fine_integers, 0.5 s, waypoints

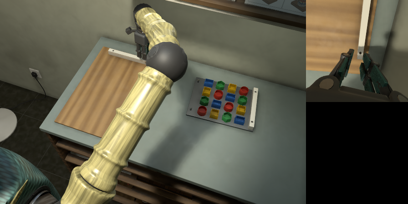R 909 -151 93, 1 0 -100, 98 -22 1, 28. Base. Camera -14 -488 1091, 54 17 -82, 31 -95 1
90932,-15132,9284,24526,19592,113,2847,0,0,0

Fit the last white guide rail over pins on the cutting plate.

92612,-7192,7564,22627,21761,131,2847,-1,0,2
